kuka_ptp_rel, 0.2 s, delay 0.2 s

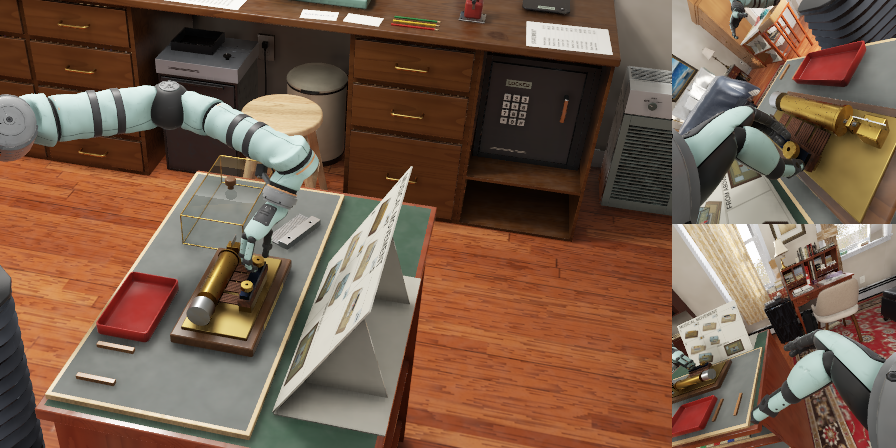R joints 14 54 2 136 -119 61 -125, 412 -135 1013, -5 91 -41, 99 1 -11, 81, tips 13 -10 103, 18 89 104, 3 90 105. L joints 56 81 -49 68 158 -101 -60, 489 464 902, 0 0 -100, -5 100 0, 33, tips 13 -17 104, 18 -62 105, 3 -62 105. Torso joints 209. Base. Camera 1328 -485 1894, -46 67 -58, 81 59 4

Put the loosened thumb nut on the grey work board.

L: GRIP(24.5)
L: SET_thumb({thumb_x -0.1, thumb_y -5.7, thumb_z 0.0})
L: SET_index({index_x 0.0, index_y 3.6, index_z -0.2})
L: SET_middle({middle_x 0.0, middle_y 4.5, middle_z 0.0})
